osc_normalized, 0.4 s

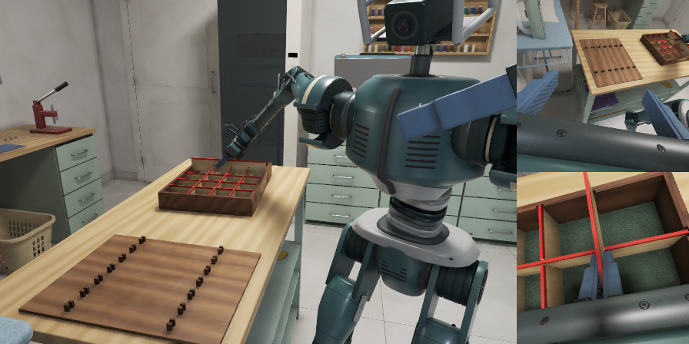R -101 -804 73, 37 -57 -73, -84 -55 0, 3. L 504 205 472, 6 -89 -45, -100 -7 0, 110. Base. Camera 837 310 523, -69 -65 -31, -69 72 0

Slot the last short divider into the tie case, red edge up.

[-0.004, -0.004, -0.176, 0.000, 0.000, 0.000, 0.99, 0.000, 0.000, 0.000, 0.000, 0.000, 0.000, -1.00, 0.000, 0.000, 0.000]
